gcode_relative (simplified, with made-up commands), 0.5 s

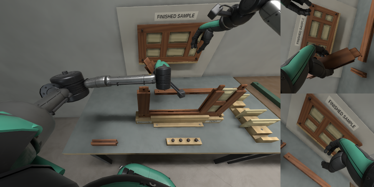R 673 -89 1134, 15 9 -98, 87 47 18, 28, tips 15 26 124, 23 68 126, 6 68 125, -10 40 66, -22 39 60. L 563 79 1011, 46 47 -76, -88 35 -32, 44, tips 15 -22 126, 25 -80 126, 3 -82 125, -10 -40 66, -22 -39 60. Base. Head 18 41. Camera 122 26 1325, 65 23 -72, 31 -95 -3

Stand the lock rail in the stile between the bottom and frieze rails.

T1 G91 G1 X0.0 Y0.0 Z0.0 A0.0 B0.0 C0.0 S27.4
T2 G91 G1 X-35.6 Y-45.1 Z3.4 A13.4 B-1.1 C-16.3 S29.1
